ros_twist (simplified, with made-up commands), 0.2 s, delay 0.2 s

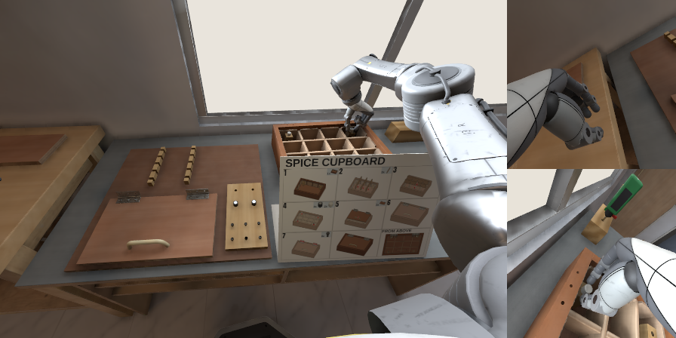R 732 -588 96, 0 0 -100, -13 -99 0, 9, tips 16 33 134, 17 69 135, 7 48 70, -11 45 64. L 567 531 222, 0 0 -100, -100 -8 0, 24, tips 15 -30 134, 26 -70 135, 6 -70 136, -11 -44 71. Base. Head -13 46. Camera 134 -18 584, 67 -16 -72, -23 -97 0

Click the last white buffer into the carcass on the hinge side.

right_twist: {linear: {x: 0.000, y: -0.007, z: 0.026}, angular: {x: 0.00, y: 0.00, z: 0.00}}
right_gripper: {position: 0.010}
right_thumb: {thumb_x: 0.000, thumb_y: 0.000, thumb_z: 0.000}
right_index: {index_x: 0.000, index_y: 0.000, index_z: 0.000}
right_middle: {middle_x: 0.000, middle_y: 0.001, middle_z: 0.009}
right_ring: {ring_x: 0.000, ring_y: -0.002, ring_z: 0.008}
left_twist: {linear: {x: 0.000, y: 0.000, z: 0.000}, angular: {x: 0.00, y: 0.00, z: 0.00}}
left_gripper: {position: 0.024}
left_thumb: {thumb_x: 0.000, thumb_y: 0.000, thumb_z: 0.000}
left_index: {index_x: 0.000, index_y: 0.000, index_z: 0.000}
left_middle: {middle_x: 0.000, middle_y: 0.000, middle_z: 0.000}
left_ring: {ring_x: 0.000, ring_y: 0.000, ring_z: 0.000}
cmd_vel: {linear: {x: 0.000, y: 0.000}, angular: {z: 0.00}}
head: {pan: 0.00, tilt: 0.00}
